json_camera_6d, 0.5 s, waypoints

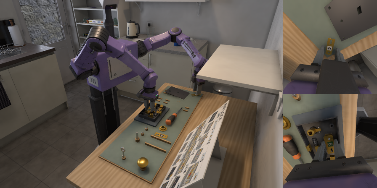R 49 87 1104, 3 86 50, -86 -24 46, 27. L 390 -21 1286, 2 87 50, -23 -48 85, 37. Base. Camera 679, -3 -87 -50
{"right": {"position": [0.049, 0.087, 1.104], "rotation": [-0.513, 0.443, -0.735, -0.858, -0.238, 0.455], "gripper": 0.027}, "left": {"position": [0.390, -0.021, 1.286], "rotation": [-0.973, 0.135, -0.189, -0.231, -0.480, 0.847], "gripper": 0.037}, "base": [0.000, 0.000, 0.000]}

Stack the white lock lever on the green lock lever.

{"right": {"position": [0.049, 0.090, 1.105], "rotation": [-0.513, 0.443, -0.735, -0.858, -0.238, 0.455], "gripper": 0.017}, "left": {"position": [0.389, -0.004, 1.297], "rotation": [-0.973, 0.135, -0.189, -0.231, -0.480, 0.847], "gripper": 0.037}, "base": [0.000, 0.000, 0.000]}
